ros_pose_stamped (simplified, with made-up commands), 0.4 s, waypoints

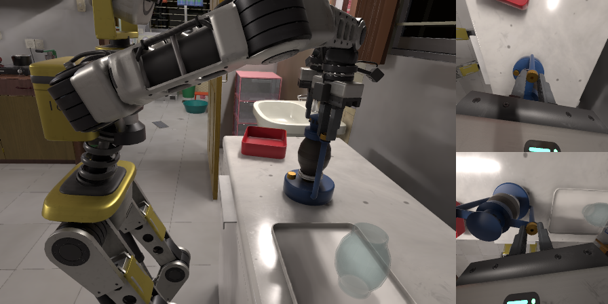R 509 -83 206, 0 0 -100, 28 -96 0, 22. L 532 71 207, 0 0 -100, 98 -18 0, 23. Base. Camera 239 -681 412, 7 92 -40, 100 -6 5
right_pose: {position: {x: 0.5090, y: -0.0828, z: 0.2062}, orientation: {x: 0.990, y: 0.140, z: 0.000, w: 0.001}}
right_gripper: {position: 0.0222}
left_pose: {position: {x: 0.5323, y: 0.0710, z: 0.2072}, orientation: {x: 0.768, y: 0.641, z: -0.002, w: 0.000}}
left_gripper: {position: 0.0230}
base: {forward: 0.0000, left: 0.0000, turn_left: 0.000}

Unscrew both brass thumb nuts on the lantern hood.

right_pose: {position: {x: 0.5089, y: -0.0828, z: 0.2062}, orientation: {x: 0.908, y: 0.420, z: 0.000, w: 0.001}}
right_gripper: {position: 0.0342}
left_pose: {position: {x: 0.5324, y: 0.0710, z: 0.2073}, orientation: {x: 0.551, y: 0.834, z: -0.001, w: 0.001}}
left_gripper: {position: 0.0340}
